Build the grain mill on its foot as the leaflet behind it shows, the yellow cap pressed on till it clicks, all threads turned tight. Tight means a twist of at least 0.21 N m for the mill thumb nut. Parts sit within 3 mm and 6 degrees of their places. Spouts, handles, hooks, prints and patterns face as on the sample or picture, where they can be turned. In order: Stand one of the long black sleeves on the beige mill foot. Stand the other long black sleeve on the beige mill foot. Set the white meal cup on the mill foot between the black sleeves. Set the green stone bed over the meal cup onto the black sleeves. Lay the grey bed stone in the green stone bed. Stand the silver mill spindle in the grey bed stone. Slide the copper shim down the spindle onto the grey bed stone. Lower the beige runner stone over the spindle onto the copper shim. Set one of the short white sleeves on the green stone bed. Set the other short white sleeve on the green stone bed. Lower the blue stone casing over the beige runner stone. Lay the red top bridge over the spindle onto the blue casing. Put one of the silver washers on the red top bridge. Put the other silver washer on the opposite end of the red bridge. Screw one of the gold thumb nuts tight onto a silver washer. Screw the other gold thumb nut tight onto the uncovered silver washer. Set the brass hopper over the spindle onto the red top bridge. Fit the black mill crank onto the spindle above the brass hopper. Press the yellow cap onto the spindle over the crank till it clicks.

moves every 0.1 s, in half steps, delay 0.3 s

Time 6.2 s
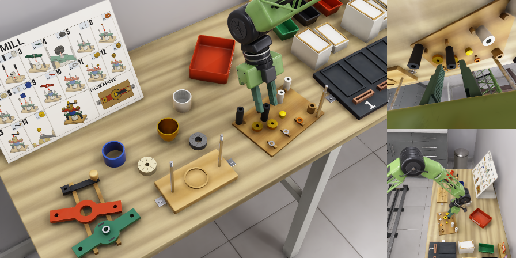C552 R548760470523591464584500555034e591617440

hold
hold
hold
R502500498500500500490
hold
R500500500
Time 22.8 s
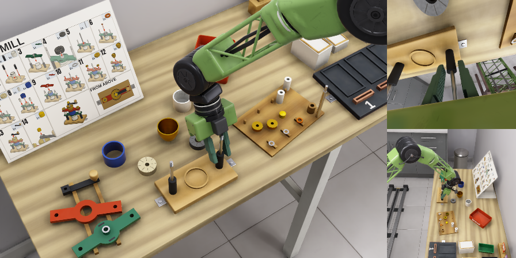C552 R517756429523591465583500555032e573616413

R459480581519500511507
R451500598517500511500
R453506599517500511507
R453510601517500513500
R451510602519500513507
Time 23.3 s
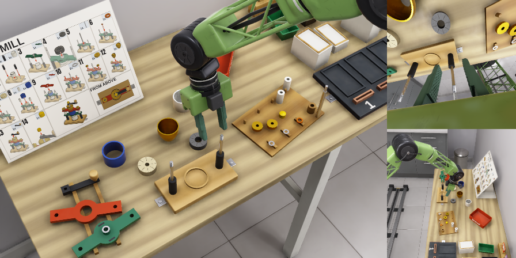C552 R509746445515596477583500555047e577613415

R451508602519500513500
R451510598517500513506
R456522589517500511500
R461534577517500511500
R475540546511500507500
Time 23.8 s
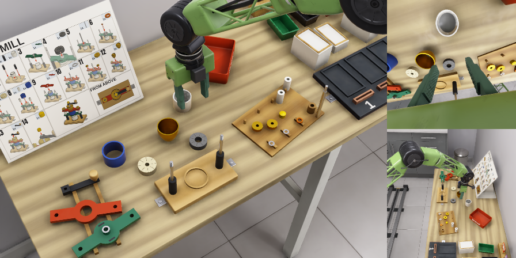C552 R497748473505600492583500555067e575623424

R491536521
R498524504
hold
R500500500
hold
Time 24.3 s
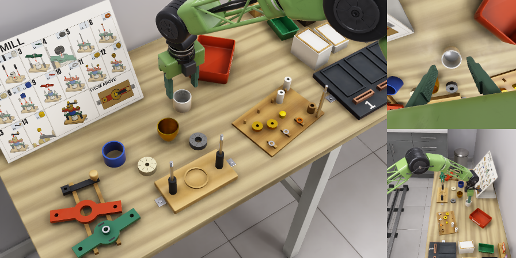C552 R491757484500600499583500555066e572631429

hold
hold
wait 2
R500510500
R500520500
R500530500
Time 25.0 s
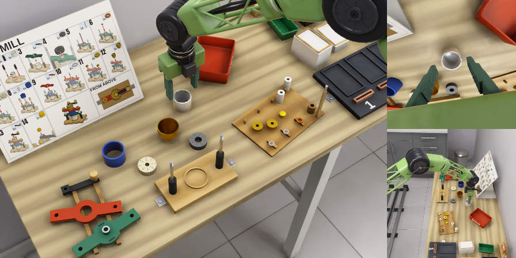C552 R491757484500600500583500555066e572631429

R500532500
R500530500
R500526500500500500488
R500514500
R500508500
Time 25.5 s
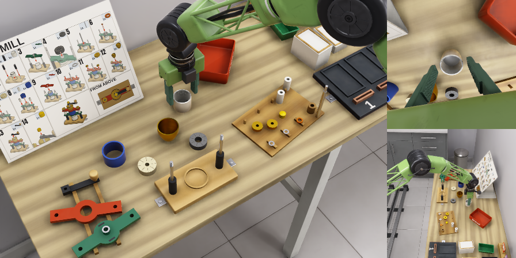C552 R491764484500600500583500555066e570635430

hold
R500500500500500500496
R500500500
R500500500500500500495
hold
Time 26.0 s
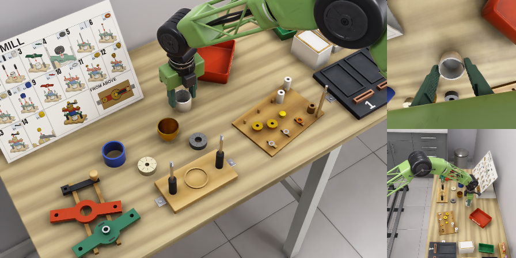C552 R491766484500600499583500555051e570637431

hold
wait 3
R500484500
R500466500
R501442492
R504430478
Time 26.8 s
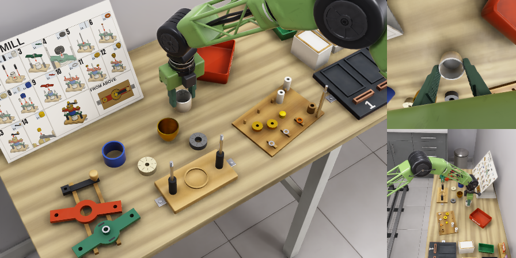C552 R492766484500600499583500555050e570636430

R509430451
R513442429
R514468411
R515490403
R517502401
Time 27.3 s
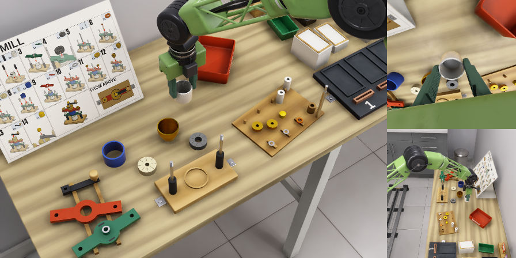C552 R493750476500600500583500555050e574622422

R517504401
R517504401
R517504401
R517504401
R517508403
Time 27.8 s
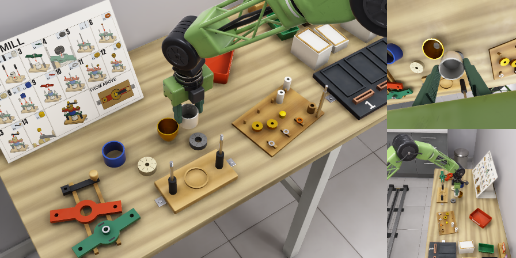C552 R497748450500600500583500555050e575610407

R516524417
R512538435
R506542464
R501536484
R500520498
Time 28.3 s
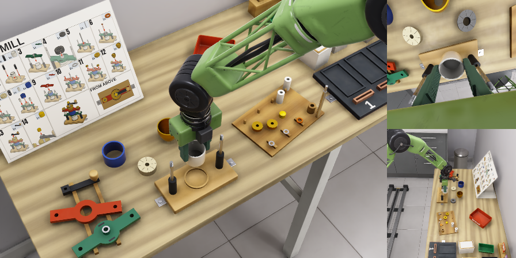C552 R501752425500600500583500555050e573605394

hold
hold
hold
hold
hold
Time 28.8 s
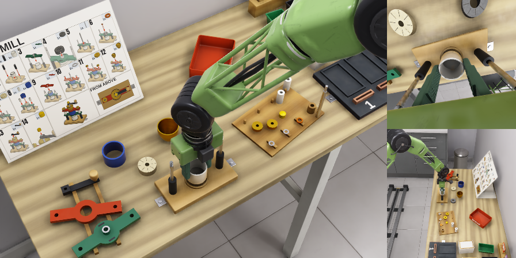C552 R501758422500600499583500555050e571607394

hold
R500508500
R500516500
R500518500
R500512500
R500506500
hold
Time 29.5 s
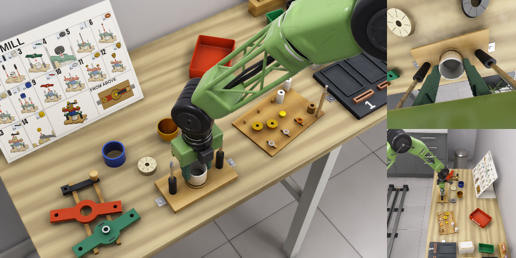C552 R501761422500600499583500555050e570609395

hold
R500500500500500500510
hold
hold
hold
hold
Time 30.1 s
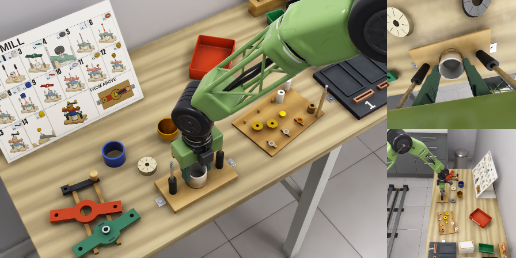C552 R501762422500600500583500555054e570610395

hold
R500482500
R500460500500500500497
R500434500
R498416498500500500494
R489402493500498500500
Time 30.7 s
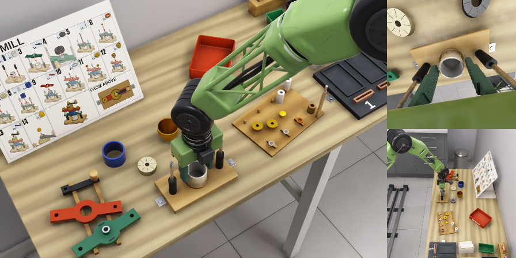C552 R501758422500600500583500555060e571607394

R479396485500496500494
R460408471500496500500
R443426458500496500495
R426466445500496500500
R418502439500496500497
